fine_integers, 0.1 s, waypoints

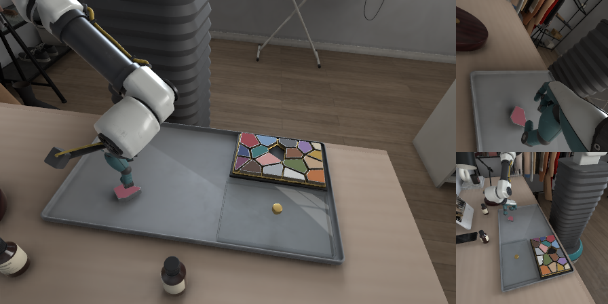R 108 -583 74, 0 0 -100, -72 70 0, 28, tips 16 17 107, 16 77 108, 6 44 74, -10 40 66, -21 39 59. Base. Camera 394 -935 544, -11 71 -70, 98 20 5
10848,-58276,7385,12234,-28893,29,2826,1554,1720,10656,1592,7722,10798,635,4371,7424,-984,4030,6610,-2116,3862,5926,0,0,0

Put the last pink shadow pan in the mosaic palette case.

10949,-58473,4162,12175,-28902,80,2837,1544,1701,10653,1579,7726,10791,633,4371,7433,-971,4013,6647,-2091,3864,5928,-66,-32,6
